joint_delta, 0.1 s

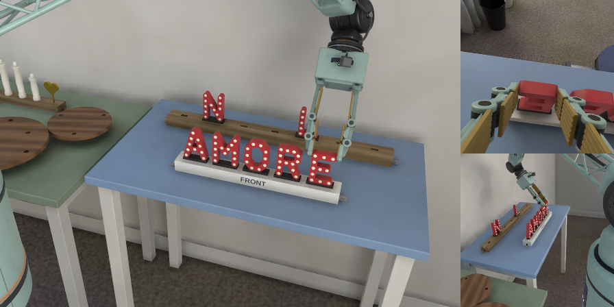R joints 43 64 68 -26 79 149, 538 -671 881, -62 -1 -78, -1 100 0, 57. Torso joints 161. Camera -467 -734 1495, 80 25 -54, 31 -95 3

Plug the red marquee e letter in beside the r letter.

R499499499501502500511
